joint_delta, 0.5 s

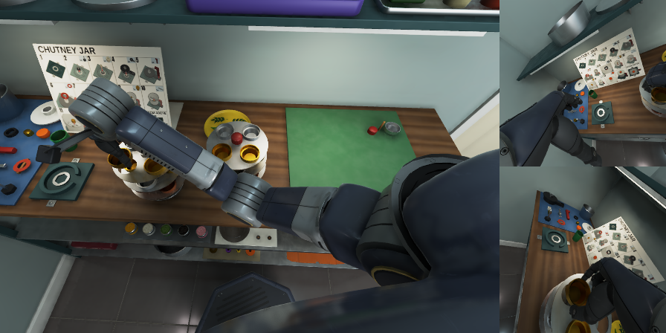R joints -31 52 -15 75 3 -90 16, 518 152 208, 0 0 -100, 87 49 0, 34, tips 15 13 124, 15 78 125, 6 45 62, -10 42 56, -22 42 51. L joints 69 88 -48 95 76 -97 19, 485 368 393, 0 0 -100, -100 0 0, 96, tips 15 12 123, 21 -106 124, 4 -106 125, -13 -107 122, -28 -104 102. Torso joints 648. Base. Head -22 57. Camera 98 -24 656, 50 -21 -84, -38 -92 0

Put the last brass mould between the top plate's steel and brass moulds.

R501472496487494541502484t500513499i501488498m500500500r500500500l500500500 B500500500
